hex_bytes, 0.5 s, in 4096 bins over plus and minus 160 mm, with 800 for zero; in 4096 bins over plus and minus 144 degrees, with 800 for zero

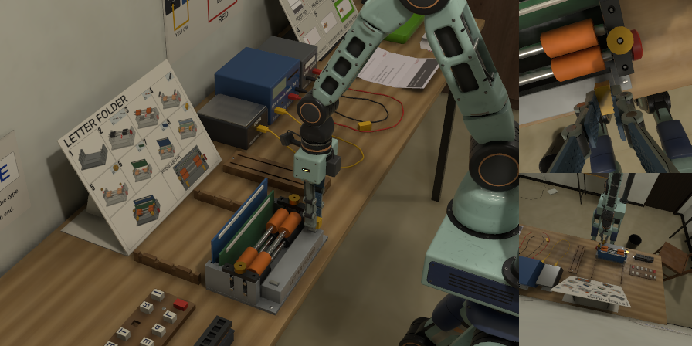R 117 1060 1314, 1 100 0, 47 0 88, 17. Base. Camera 1150, 0 58 81, 100 0 0

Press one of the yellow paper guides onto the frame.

7FD7FC8938008007F9FFF800800800
